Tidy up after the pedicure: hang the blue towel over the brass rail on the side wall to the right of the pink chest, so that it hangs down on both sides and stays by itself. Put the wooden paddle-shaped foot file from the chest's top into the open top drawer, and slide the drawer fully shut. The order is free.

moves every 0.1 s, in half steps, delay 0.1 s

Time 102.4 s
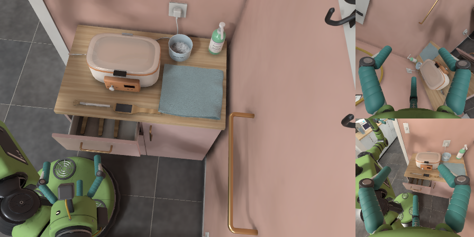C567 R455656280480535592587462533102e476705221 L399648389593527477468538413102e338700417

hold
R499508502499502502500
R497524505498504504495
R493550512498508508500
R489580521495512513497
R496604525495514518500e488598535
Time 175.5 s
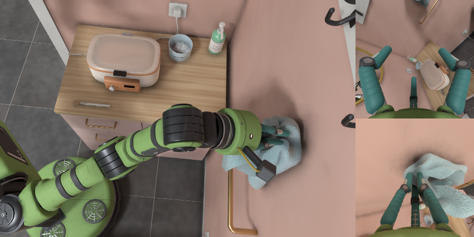C567 R562632292589544510488545411012e476668289 L399648389593528478468538413102e338700417

hold
hold
hold
hold
hold
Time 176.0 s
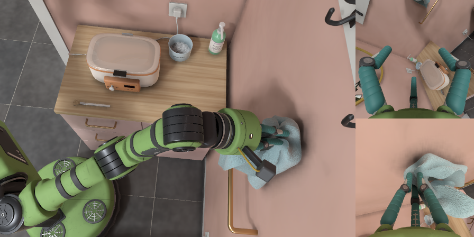C567 R562632292589544510488545411012e476668289 L399648389593527478468538413102e338700417

hold
hold
hold
hold
hold
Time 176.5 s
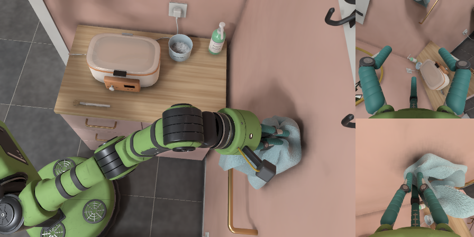C567 R562632292589544510488545411012e476668289 L399648389593527478468538413102e338700417

hold
hold
hold
hold
hold
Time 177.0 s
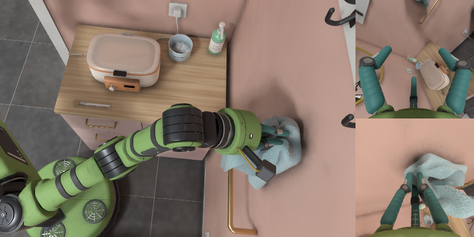C567 R562632292589544510488545411012e476668289 L399648389593527478468538413102e338700417

hold
hold
hold
hold
hold
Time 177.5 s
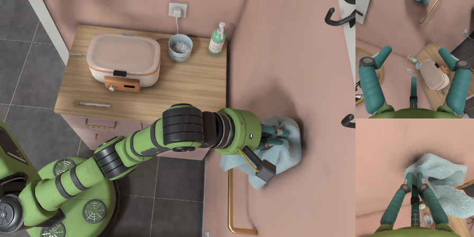C567 R562632292589544510488545411012e476668289 L399648389593527478468538413102e338700417

hold
hold
hold
hold
hold
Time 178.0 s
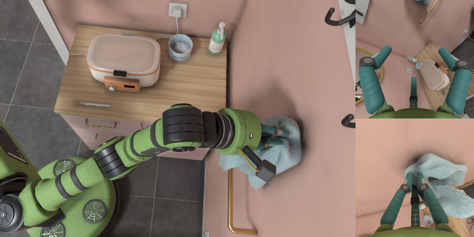C567 R562632292589544510488545411012e476668289 L399648389593527478468538413102e338700417

hold
hold
hold
hold
hold
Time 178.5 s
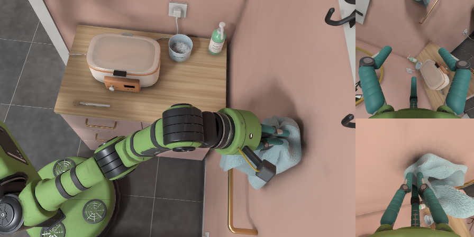C567 R562632292589544510488545411012e476668289 L399648389593527478468538413102e338700417

hold
hold
R503508499
R507516499
R517534498
R522548496
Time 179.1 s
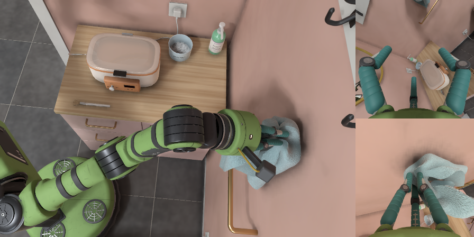C567 R563634292589544510488545411012e477670289 L399648389593527478468538413102e338700417

R522560496
R517566498501502503500
R510570498
R503570499500502504500
R498572499500502504500
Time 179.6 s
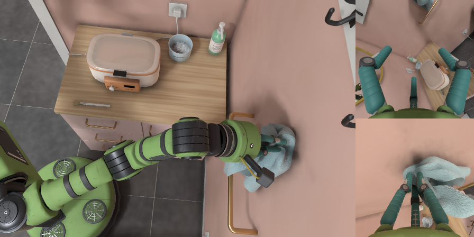C567 R566648291589545510488545411012e479682290 L399648389593528478468538413102e338700417

R495574502499502506500
R490576502499502506500e497566519
R483576502499502506500
R477576501499502506500
R474578502498502508500
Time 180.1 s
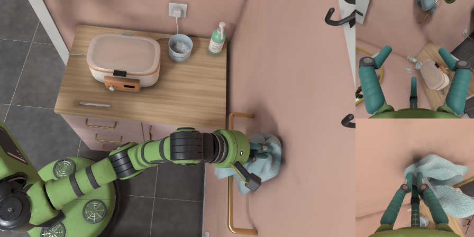C567 R563664292587548510486544411012e479696294 L399648389593528478468538413102e338700417

R474576502498502508500
R476572503500502509500
R481558501
R486542501500502504500e490530510
R491524500
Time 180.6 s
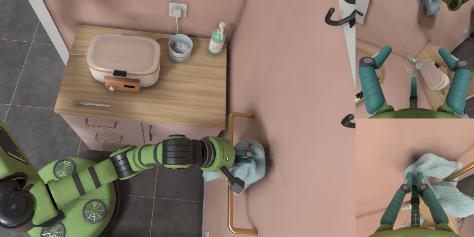C567 R559678292585552510484543411012e477708295 L399648389593528478468538413102e338700417

hold
R498502499
hold
hold
hold
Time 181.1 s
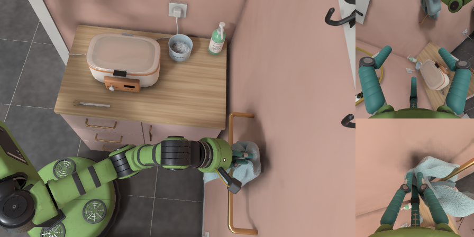C567 R558679292584553510484543411012e476709296 L399648389593528478468538413102e338700417

hold
hold
hold
hold
hold
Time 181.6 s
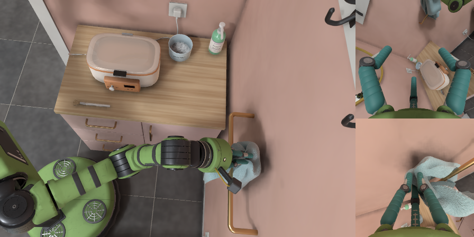C567 R558679292584553510484543411012e476709296 L399648389593527478468538413102e338700417

hold
hold
hold
hold
hold
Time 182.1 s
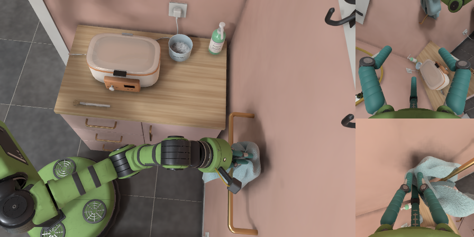C567 R558679292584553510484543411012e476709296 L399648389593528478468538413102e338700417

hold
hold
hold
hold
hold
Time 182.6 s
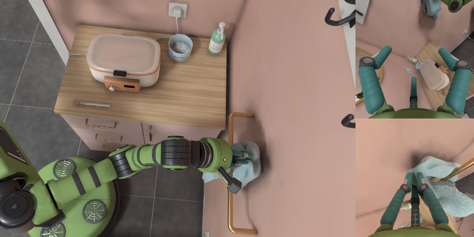C567 R558679292584553510484543411012e476709296 L399648389593527478468538413102e338700417

hold
hold
hold
hold
hold
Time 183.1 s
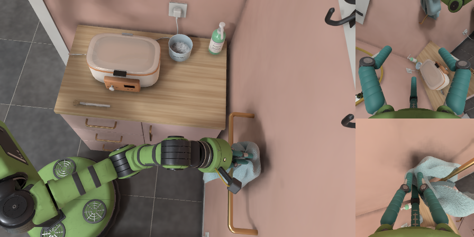C567 R558679292584553510484543411012e476709296 L399648389593527478468538413102e338700417

hold
hold
hold
hold
hold
R497510501
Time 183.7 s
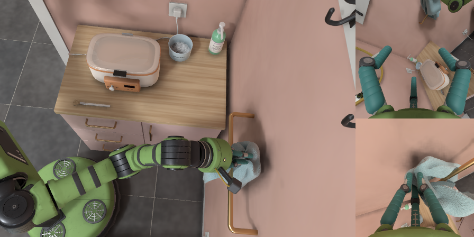C567 R558679292584553510484543411012e476709296 L399648389593527478468538413102e338700417

R493522501
R488544501
R483562502
R478576502
R478580502499502502500
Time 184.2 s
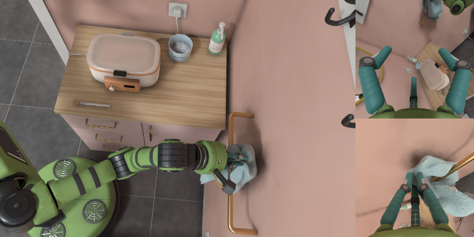C567 R556686292584553510484543411012e475715296 L399648389593528478468538413102e338700417

R479576500e477570483
R481570501500502504500e481560481
R486562501499502506500e482550483
R488554501e481538492
R490542502500500504500e483528498
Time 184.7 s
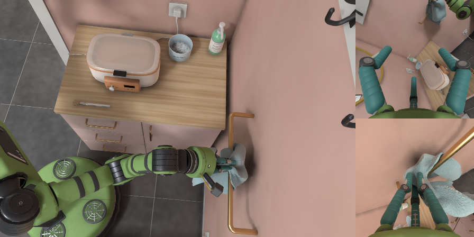C567 R552701293583554509483542411012e470729294 L399648389593528478468538413102e338700417

R493530501e487520500
R495518502
R498510499499500502500
hold
hold
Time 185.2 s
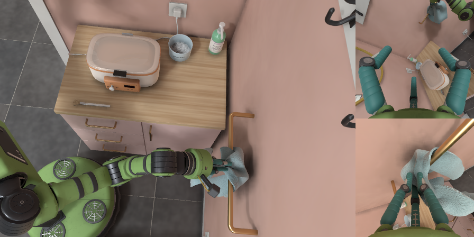C567 R551706293583555510483542411012e467733294 L399648389593527478468538413102e338700417

hold
R500500500
hold
hold
hold
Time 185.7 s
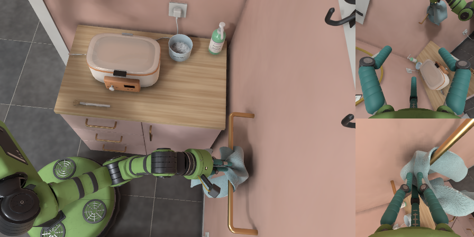C567 R551706293582556510483541411012e467733293 L399648389593527478468538413102e338701417

hold
hold
hold
hold
hold
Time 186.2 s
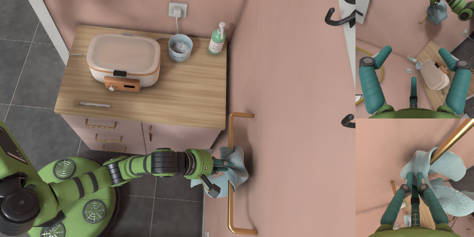C567 R551706293582556510483541411012e467733293 L399648389593527478468538413102e338700417

hold
hold
hold
hold
hold
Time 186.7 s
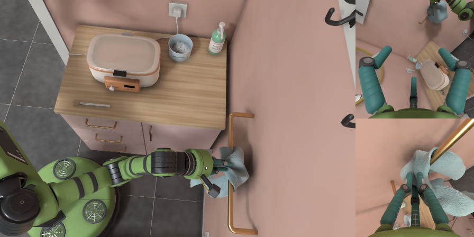C567 R551706293582556510483541411012e467733293 L399648389593527478468538413102e338700417

hold
hold
hold
hold
hold
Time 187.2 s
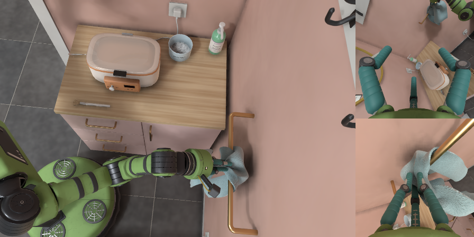C567 R551706293582556510483541411012e467733293 L399648389593527478468538413102e338700417

hold
hold
hold
hold
hold
